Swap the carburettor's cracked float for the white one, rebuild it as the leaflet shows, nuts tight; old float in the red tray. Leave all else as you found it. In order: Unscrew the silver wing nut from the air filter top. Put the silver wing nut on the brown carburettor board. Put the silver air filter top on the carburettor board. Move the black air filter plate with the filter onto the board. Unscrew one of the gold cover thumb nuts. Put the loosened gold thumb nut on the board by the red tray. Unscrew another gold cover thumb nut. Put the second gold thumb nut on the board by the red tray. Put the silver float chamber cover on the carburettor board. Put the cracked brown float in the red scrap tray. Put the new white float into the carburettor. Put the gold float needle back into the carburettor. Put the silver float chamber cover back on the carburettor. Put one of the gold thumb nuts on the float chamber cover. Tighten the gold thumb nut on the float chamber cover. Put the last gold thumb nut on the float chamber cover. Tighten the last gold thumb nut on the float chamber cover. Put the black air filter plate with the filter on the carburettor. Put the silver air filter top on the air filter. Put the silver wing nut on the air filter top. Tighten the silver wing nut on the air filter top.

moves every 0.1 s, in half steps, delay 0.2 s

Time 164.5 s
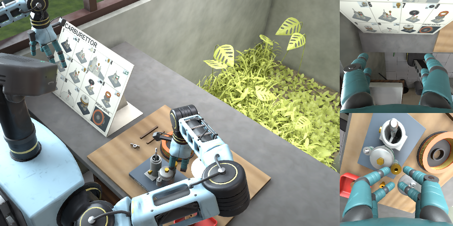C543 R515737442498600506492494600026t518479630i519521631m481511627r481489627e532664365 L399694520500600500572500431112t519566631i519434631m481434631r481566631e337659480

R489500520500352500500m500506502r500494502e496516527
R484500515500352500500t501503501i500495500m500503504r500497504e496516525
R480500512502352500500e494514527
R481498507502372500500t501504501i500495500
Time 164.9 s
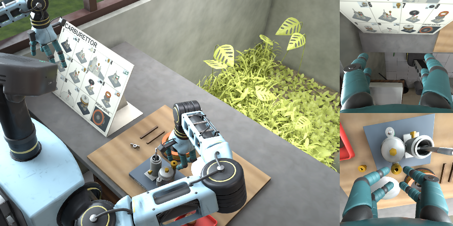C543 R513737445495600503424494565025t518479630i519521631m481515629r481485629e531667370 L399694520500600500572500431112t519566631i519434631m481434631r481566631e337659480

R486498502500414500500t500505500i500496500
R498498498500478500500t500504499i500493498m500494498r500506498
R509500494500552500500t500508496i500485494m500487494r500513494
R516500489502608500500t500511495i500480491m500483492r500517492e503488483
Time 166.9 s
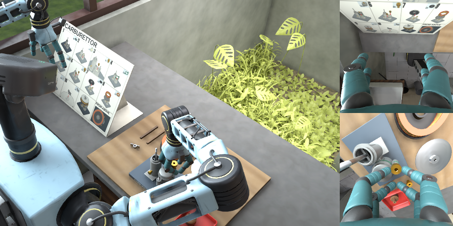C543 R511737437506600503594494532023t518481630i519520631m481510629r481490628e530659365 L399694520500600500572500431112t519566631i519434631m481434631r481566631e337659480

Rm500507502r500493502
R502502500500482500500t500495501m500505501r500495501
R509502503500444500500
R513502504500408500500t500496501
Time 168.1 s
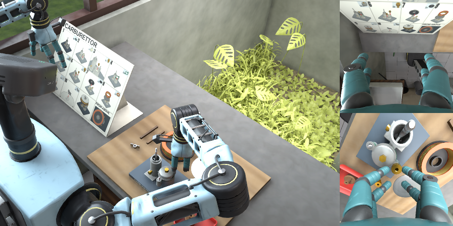C543 R514737442498600506485494599020t519482631i519518631m481517631r481482631e532665366 L399694520500600500572500431112t519566631i519434631m481434631r481566631e337659480

R500498490500540500500t500505498i500492497m500493497r500507497
R499498482502588500500t500509496i500485493m500486494r500513494
R499500480502612500500t500512495i500480491m500483492r500517492e498484490
R494498479502620500500t500511496i500481492m500488495r500512495e497482492
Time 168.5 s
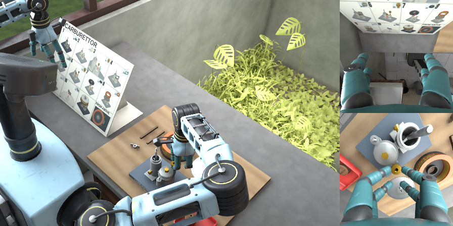C543 R514737441500600506509494599016t519484630i519516630m481508627r481491627e532664365 L399694520500600500572500431112t519566631i519434631m481434631r481566631e337659480

R490498479500620500500t500511496i500481492m500492497r500508497e494480499
R485500482500620500500e494484503
R484500487500620500500e493482507
R486500490500602500500
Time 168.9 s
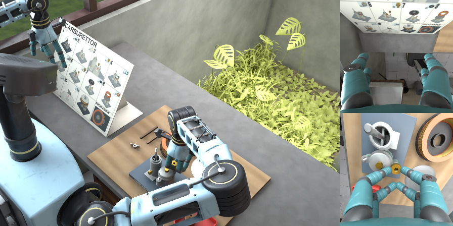C543 R513737438504600505572494569016t518484630i519516630m481506627r481494627e531661364 L399694520500600500572500431112t519566631i519434631m481434631r481566631e337659480

R491500493500564500500
R494500499500530500500
hold
hold
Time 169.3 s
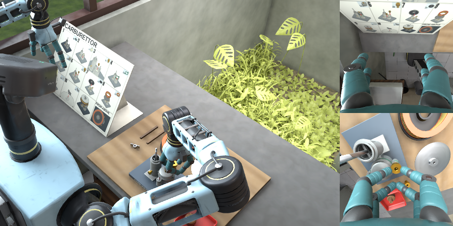C543 R512737436505600503592494538015t518484630i519516630m481506627r481494627e531659365 L399694520500600500572500431112t519566631i519434631m481434631r481566631e337659480

hold
R500500498
hold
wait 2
Ri499481492
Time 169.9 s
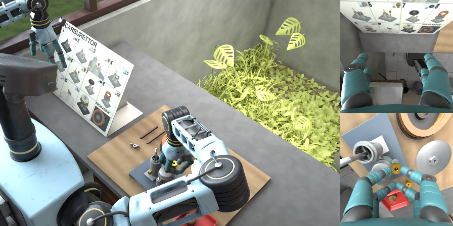C543 R512737436505600503593494537015t518484630i519516630m481506627r481494627e531659365 L399694520500600500572500431112t519566631i519434631m481434631r481566631e337659480

Ri499481492
Ri498481492
Ri498481492
Rt501508497i500485494m500495497r500505497
Rt500503499i500495498m500499499r500501499
Rt500499500i500501500m500502500r500498500
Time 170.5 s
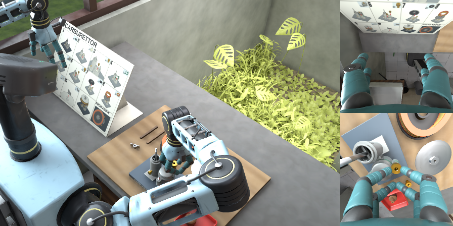C543 R512737436505600503593494537015t518484630i519516630m481506627r481494627e531659365 L399694520500600500572500431112t519566631i519434631m481434631r481566631e337659480

Rt500497500i500503500m500504500r500496500
R500500498t500496500i500504500m500505500r500495500
hold
Ri500501500m500502500r500498500
Rt500497501
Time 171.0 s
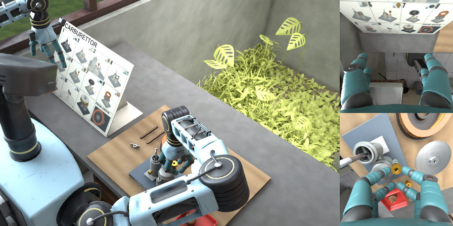C543 R511737437505600503593494537022t518481630i519520631m481510627r481489627e531659365 L399694520500600500572500431112t519566631i519434631m481434631r481566631e337659480

R500496498m500499501r500501501
R500482498
R504470497500496500500m500499500r500501500
R520470486500478502500t501500500i500501500m500505501r500496501
R540482473498456502500t500501500m500508502r500493502
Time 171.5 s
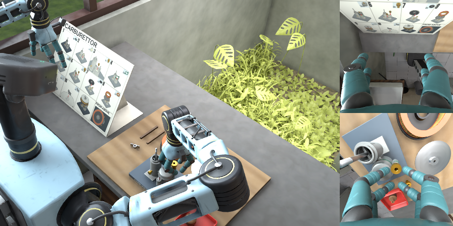C543 R512735437505600503593494537026t518478631i519520631m481510628r481489628e530659365 L399694520500600500572500431112t519566631i519434631m481434631r481566631e337659480

R568510456496426503500m500509502r500492502
R588538445495404505500t500500501i500501500m500507502r500493502e518536436
R596560441494396503500m500505502r500495502e515542445
R588570445494400503500m500503501e511540458
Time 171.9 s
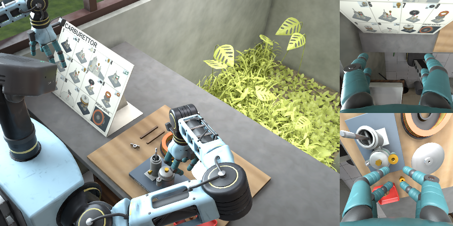C543 R521735431502600503572496569026t518479631i519521631m481519630r481482630e533662356 L399694520500600500572500431112t519566631i519434631m481434631r481566631e337659480

R564566459496422501500r500498501
R540554473496450501500m500501500
R518532487498474498500
hold
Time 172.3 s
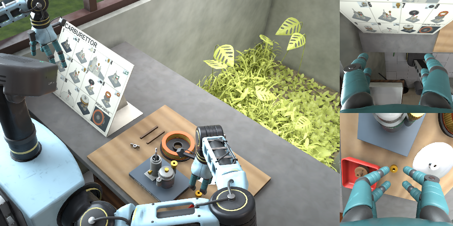C543 R533745424500600501533499594027t518478631i519522631m481521631r481479631e535669349 L399694520500600500572500431112t519566631i519434631m481434631r481566631e337659480

hold
hold
R498506500500482500500
R498514502500464500500
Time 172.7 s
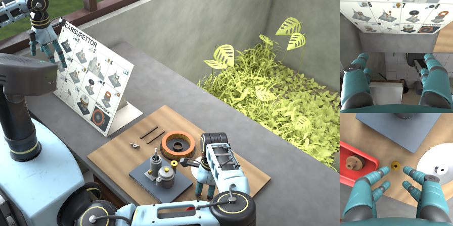C543 R535748423500600500526500597027t518478631i519522631m481522631r481478631e535669350 L399694520500600500572500431112t519566631i519434631m481434631r481566631e337659480

R498524502500466500500
R498528500t500506499i500496500m500495500r500505500
R498522498
Rt500506500i500496500r500505500
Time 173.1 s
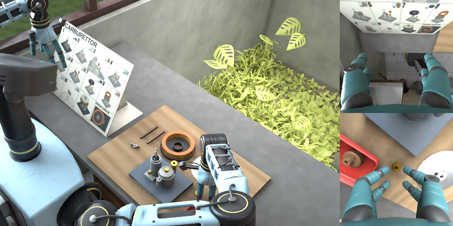C543 R535752423500600500509500600025t518480631i519521631m481521631r481479631e535671351 L399694520500600500572500431112t519566631i519434631m481434631r481566631e337659480

Ri500496500m500496500r500505500
Rt500502499i500497499m500497499r500504499
Rt500505498i500491497m500492497r500509497
Rt500509496i500485494m500487494r500513494
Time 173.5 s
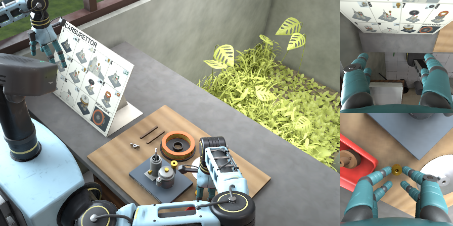C543 R535753423500600500509500600018t518484632i519518631m481516631r481485631e535672351 L399694520500600500572500431112t519566631i519434631m481434631r481566631e337659480

Rt500510496i500485494m500488495r500512494
Rt500511496i500484494m500490496r500509496
Rm500494498
hold
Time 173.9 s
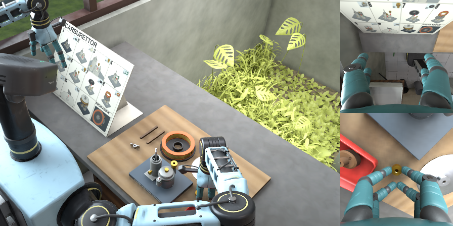C543 R535753423500600500509500600016t518485630i519517630m481507627r481494627e535672351 L399694520500600500572500431112t519566631i519434631m481434631r481566631e337659480

hold
R500488498
R496474499
R484450501500502500500e497478494
R468432503500504500500e495470495
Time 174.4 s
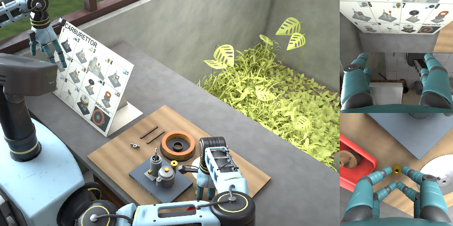C543 R535752423500600500509500600016t518485630i519517630m481507627r481494627e535671351 L399694520500600500572500431112t519566631i519434631m481434631r481566631e337659480

R444420505500508500500e492462503
R422418509500512500500
R403426512500514500500
R393436512500516500500
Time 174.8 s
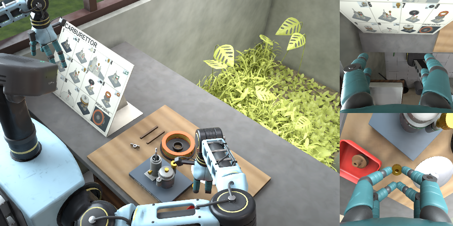C543 R528741424501600500512500599016t518485630i519517630m481507627r481494627e534665350 L399694520500600500572500431112t519566631i519434631m481434631r481566631e337659480

R391458512498516502500
R396478511498516502500
R420504509500512502500e491484542
R450518506500508502500
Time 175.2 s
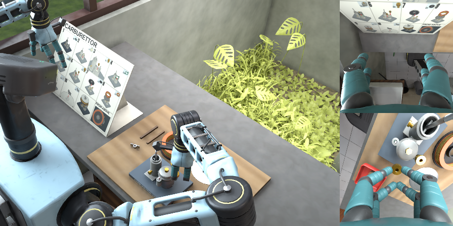C543 R510731427501600500522500598016t518485630i519517630m481507627r481494627e532660356 L399694520500600500572500431112t519566631i519434631m481434631r481566631e337659480

R478518502
hold
R499504496
R499500496
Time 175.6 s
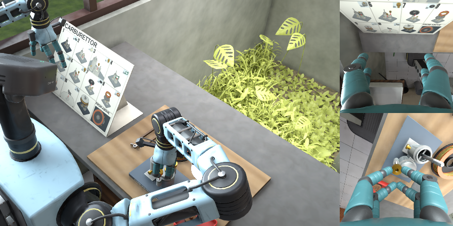C543 R502733428501600500526500597016t518485630i519517630m481507627r481494627e531659360 L399694520500600500572500431112t519566631i519434631m481434631r481566631e337659480

hold
R500500498
R501508496
R503516493
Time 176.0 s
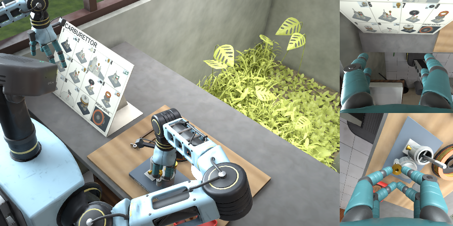C543 R502733428500600500526500597016t518485630i519517630m481507627r481494627e532659360 L399694520500600500572500431112t519566631i519434631m481434631r481566631e337659480

R503518493
R501516496
R500510498
hold
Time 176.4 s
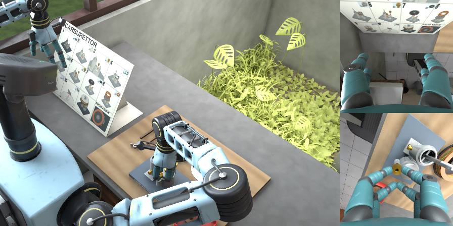C543 R502736428500600500526500597016t518485630i519517631m481507627r481494627e532661360 L399694520500600500572500431112t519566631i519434631m481434631r481566631e337659480

hold
hold
R498502488500548500500i500481493m500493497r500507497
R493502483500594500500t500511496i500480492m500491496r500508496e499490492
R486502480500630500500e497486494
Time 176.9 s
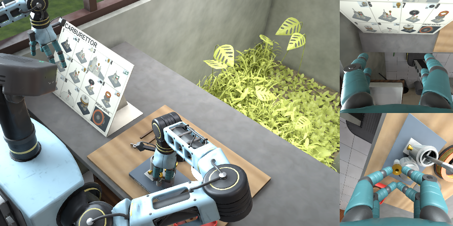C543 R502736427500600500532500595016t518485630i519517631m481506627r481494627e532661360 L399694520500600500572500431112t519566631i519434631m481434631r481566631e337659480

R483502481500640500500r500509496e494482499
R479502485500642500500e493484505
R478502490500642500500e491484510
R477502494500642500500e491482516
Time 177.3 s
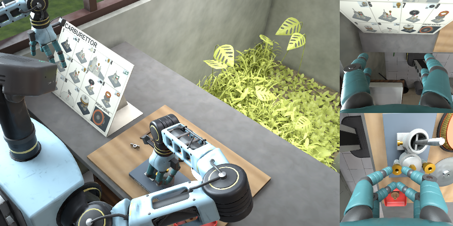C543 R499736425500600500590500543015t518485630i519517631m481506627r481494627e531658359 L399694520500600500572500431112t519566631i519434631m481434631r481566631e337659480

R478502500500642500500e491484520
R478502504500642500500e490484524
R479504508500634500500t500509497i500485494m500494497r500506497e485476529
R483504507500598502500t500503499i500495498m500498499r500502499e469450530
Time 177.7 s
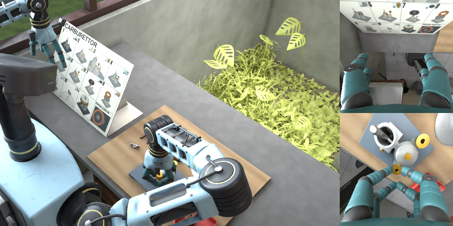C543 R496736425500600500596500471015t518485630i519517631m481506627r481495628e530655362 L399694520500600500572500431112t519566631i519434631m481434631r481566631e337659480

R492502501t500499500i500501500m500501500r500499500e456430526
R505500493500478500500t500496500i500503500m500503500r500497500e471450507
R516498487500414500500t500494500i500504500m500505500r500495500
R522498486500372500500t500493500i500505500m500510502r500489502e516518477
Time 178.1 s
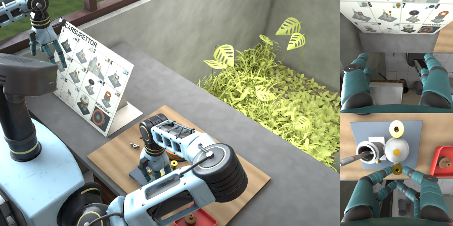C543 R494737426500600500571500430020t518484630i519520631m481508628r481493628e524645365 L399694520500600500572500431112t519566631i519434631m481434631r481566631e337659480

R524500488500356500500t500496501i500502501m500511503r500489503e521528478
R525500494500354500500i500500501m500509503r500490503e517526483
R522500500500352500500i500499500m500506502e516528487
R521498507500352500500r500496501e513528494
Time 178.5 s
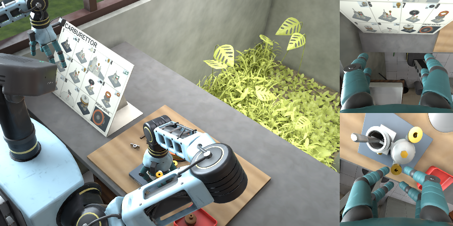C543 R498737424500600500600500503029t518478631i519523631m481518630r481482630e527649361 L399694520500600500572500431112t519566631i519434631m481434631r481566631e337659480

R520498511500352500500t500505500i500494500m500496501r500504501e512526500
R516500513500354500500m500495500r500505500e509524507
R513500518500360500500t500506500i500496500m500495500r500505500e508522511
R506500513500396500500t500501499i500498499m500498499r500503499
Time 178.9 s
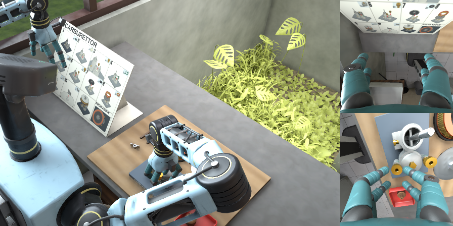C543 R501736426500600500569500572022t518480631i519519631m481519631r481481631e529654360 L399694520500600500572500431112t519566631i519434631m481434631r481566631e337659480

R503498506500446498500t500505498i500491497m500492497r500508497
R499498492502524498500t500509496i500485494m500486494r500514494
R493498483502588500500t500512495i500481492m500483492r500517492e495488493
R488498478502630500500m500488494r500512494e492480491
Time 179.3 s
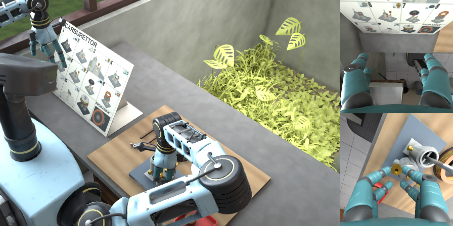C543 R502737428500600500525500597017t518484630i519517631m481510629r481490629e530655361 L399694520500600500572500431112t519566631i519434631m481434631r481566631e337659480

R484498480500644502500t500512496i500481492m500491496r500509496e489476498
R481498483500648500500i500480492e490476502
R478498488500648500500e487476508
R477498494500648500500e484474515
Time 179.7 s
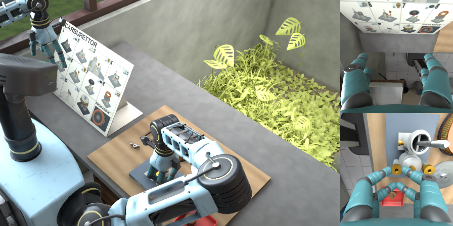C543 R500737425500600500587500548016t518484630i519516631m481506627r481494627e528652360 L399694520500600500572500431112t519566631i519434631m481434631r481566631e337659480

R475500498502646500500e483472517
R478500504502646500500e479470522
R481498507502640500500t501509497i500485494m500493497r500507497e478472524
R487498506500604500500t500503499i500495498m500498499r500502499e481478519
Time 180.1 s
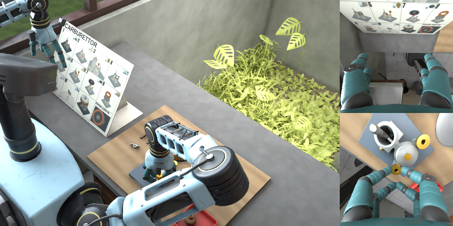C543 R496737425501600500593500463015t518484630i519516631m481506627r481494627e525647363 L399694520500600500572500431112t519566631i519434631m481434631r481566631e337659480

R492498503500554500500t500499500i500501500m500501500r500499500
R503500493500476500500t500497500i500503500m500503500r500497500
R512498488500412500500t500495500i500505500m500505500r500495500
R520500486500370502500e524528476
